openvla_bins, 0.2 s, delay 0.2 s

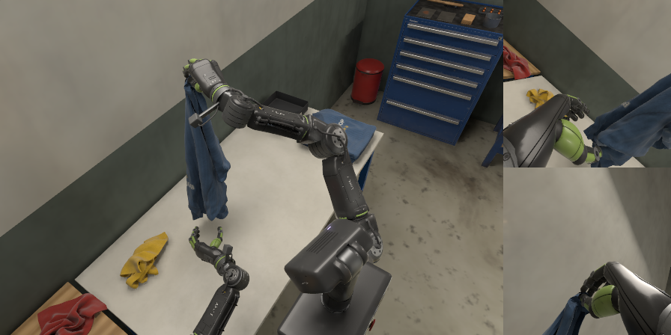R -171 -251 971, -46 -16 87, -34 -88 -34, 1, tips 16 43 122, 22 59 125, 4 59 125, -13 54 122, -28 55 109. L -154 222 1218, -1 -57 82, 100 -5 -2, 64, tips 15 -7 124, 21 -87 125, 4 -86 126, -13 -87 122, -28 -89 109. Base. Camera 1294, -6 -68 -73

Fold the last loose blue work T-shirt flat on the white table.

128 128 128 128 128 128 0 128 128 128 128 128 128 128 128 128 128 128 128 128 128 128 127 124 134 128 133 133 171 128 128 128 128 128 128 128 128 128 128 128 128 128 128 128 128 128 128
